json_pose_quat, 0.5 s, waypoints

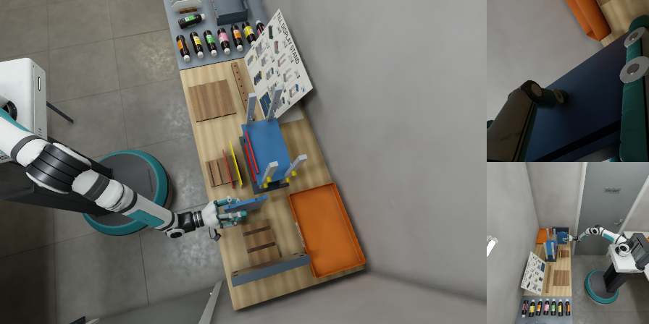R 728 -419 137, 100 0 -1, 0 100 0, 7, tips 0 -12 143, 99 -32 141, 5 10 143, -7 10 143, -100 -32 140. Base. Camera 677 -518 1026, 11 29 -95, 96 -26 3
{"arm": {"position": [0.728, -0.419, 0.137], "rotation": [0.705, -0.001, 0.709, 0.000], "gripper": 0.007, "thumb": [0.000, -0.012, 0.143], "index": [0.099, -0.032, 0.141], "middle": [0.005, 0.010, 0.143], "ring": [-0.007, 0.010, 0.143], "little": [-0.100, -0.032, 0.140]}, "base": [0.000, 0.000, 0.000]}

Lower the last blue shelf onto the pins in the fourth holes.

{"arm": {"position": [0.728, -0.419, 0.145], "rotation": [0.705, -0.003, 0.710, -0.001], "gripper": 0.000, "thumb": [0.000, 0.007, 0.129], "index": [0.101, -0.033, 0.139], "middle": [-0.001, -0.006, 0.133], "ring": [0.002, -0.006, 0.132]}}
